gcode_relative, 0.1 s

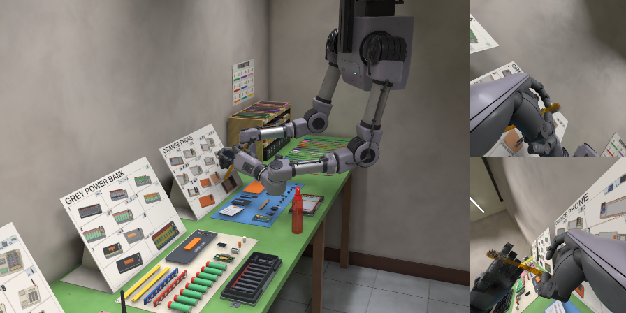R 533 -41 167, 1 99 -17, 95 5 32, 13, tips 16 27 108, 23 66 110, 5 44 74, -11 40 66, -27 37 60. L 492 -8 232, 1 -99 16, -94 -6 -35, 0, tips 15 -34 108, 22 -55 109, 5 -45 63, -12 -43 55, -28 -41 51. Base. Camera 731 1773 758, -11 -95 -30, -99 12 -2

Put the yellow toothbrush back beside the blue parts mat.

T1 G91 G1 X0.2 Y4.6 Z-1.0 A0.0 B0.0 C0.5 S13.5
T2 G91 G1 X0.0 Y0.0 Z0.0 A0.0 B0.0 C0.0 S0.0
